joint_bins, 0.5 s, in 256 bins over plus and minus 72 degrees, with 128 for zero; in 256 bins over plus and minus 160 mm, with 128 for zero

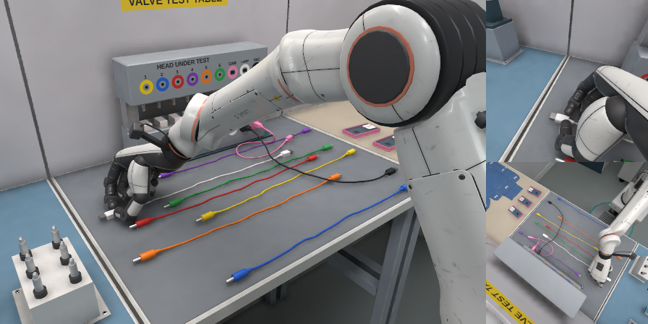R joints -5 27 94 45 36 -43, 738 211 851, -7 49 -87, 99 14 0, 0, tips 25 50 154, 26 81 156, 9 61 100, -14 57 89, -30 57 80. Torso joints 357. Base. Camera 37 313 1312, 77 -45 -45, -49 -87 1

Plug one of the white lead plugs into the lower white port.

128 125 126 121 132 134 0 128 126 129 127 129 129 128 129 122 128 129 123 127 130 124 128 128 128 128
